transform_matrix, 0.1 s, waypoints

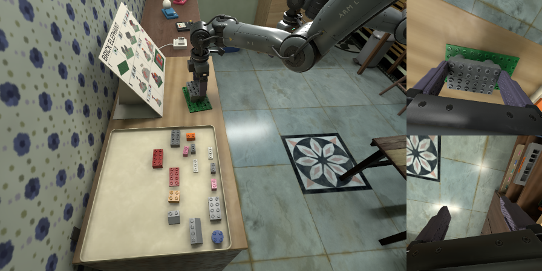R 463 7 127, 0 0 -100, 0 100 0, 94. L 484 395 57, 0 0 -100, -98 20 0, 94. Base. Camera -139 708 609, 54 -29 -79, -45 -89 3
right matrix: -1.000 0.000 0.000 0.463 0.000 1.000 0.000 0.007 0.000 0.000 -1.000 0.127; gripper: 0.094
left matrix: -0.201 -0.980 0.000 0.484 -0.980 0.201 0.004 0.395 -0.004 0.000 -1.000 0.057; gripper: 0.094
base: 0.000 0.000 0.000

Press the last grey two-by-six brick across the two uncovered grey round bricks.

left matrix: -0.208 -0.978 -0.003 0.484 -0.978 0.208 -0.002 0.395 0.002 0.003 -1.000 0.062
